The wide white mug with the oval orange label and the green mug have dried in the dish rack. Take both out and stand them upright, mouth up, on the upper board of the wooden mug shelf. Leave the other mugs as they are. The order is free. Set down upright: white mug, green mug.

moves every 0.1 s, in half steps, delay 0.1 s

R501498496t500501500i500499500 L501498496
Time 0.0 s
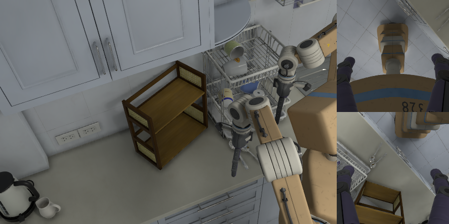C546 R582757493500600500459500409126t500426646i500574647e637685515 L536757439500600500541500591126t500575646i500426647e548680377

R501498502500502500500t500505500i500495500
R502498512500506500500
R501500523499516502500t500505500i500496500
R498500534497528503500t500504500i500496500
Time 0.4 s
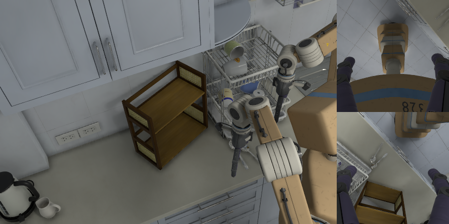C546 R582758496499600499454499411121t500431646i500568647e638686516 L536757439500600500541500591126t500575646i500426647e548680377

R491500547495540504500t500500501i500499500
R484500559495548506500t500506502i500488503
R477500570495554506500t500501500i500500499
R471500578494558506500t500507501i500488502e494510514
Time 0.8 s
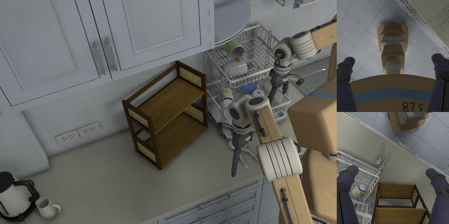C546 R579758506496600495431494428112t500434648i500563648e639688519 L536757439500600500541500591126t500575646i500426647e548680377

R471502578494560508500t500514501i500479501e495510512
R474504573497560511500t500502500i500496500e498514515
R475506568498560513500t500494498i500510498e504512513
R479506563498558513500e507512510
